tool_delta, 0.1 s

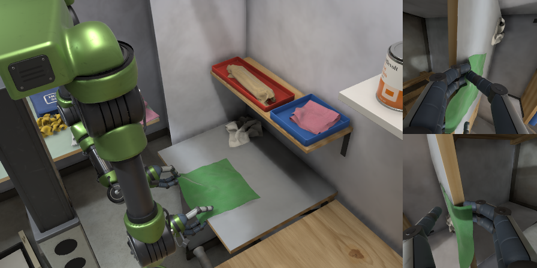R -69 1120 850, 77 44 45, -41 90 -18, 42, tips 0 -62 145, 12 -2 138, -12 -2 139. L -165 1064 1027, 76 48 45, 41 -88 24, 0, tips 0 0 144, 12 -8 148, -12 -9 148. Base. Camera 1997, -4 64 77, 100 7 0

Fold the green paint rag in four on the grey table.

R500501495500500500492t500500500i500492494m500491494 L500500500t500486492i500518492m500517492 B500500500
